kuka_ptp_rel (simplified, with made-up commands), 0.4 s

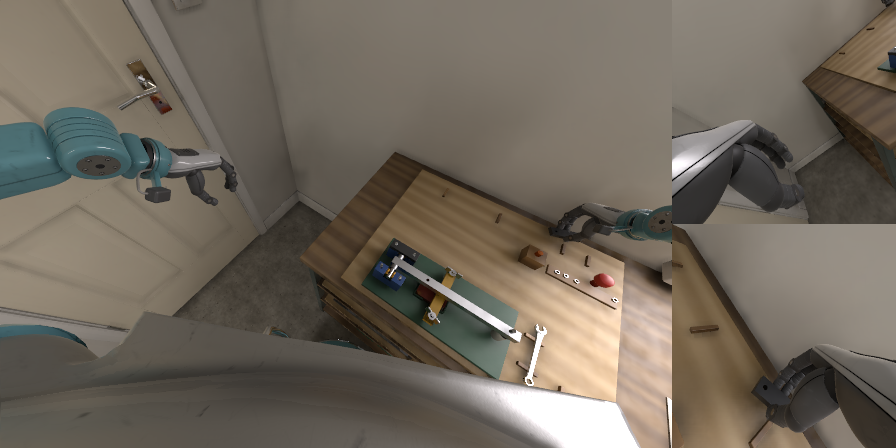R joints 67 65 -86 57 92 -27 0, 544 -565 52, -1 0 -100, 99 -14 -1, 21, tips 15 28 124, 24 63 126, 7 64 126. L joints 100 88 -105 131 63 -48 33, 411 320 199, 0 0 -100, -94 34 0, 33, tips 15 -23 124, 23 -70 126, 7 -71 126. Torso joints 326. Base. Camera 130 12 587, 53 9 -85, 17 -99 0

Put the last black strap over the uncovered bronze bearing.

R: PTP_REL {A1 8.99, A2 8.16, A3 -3.65, A4 19.61, A5 -16.05, A6 -7.08, A7 20.03}
R: GRIP(5.8)
L: PTP_REL {A1 -0.18, A2 -0.17, A3 -0.18, A4 -0.18, A5 -0.24, A6 0.22, A7 0.12}
L: GRIP(33.1)
SET_torso({t1 1.3})
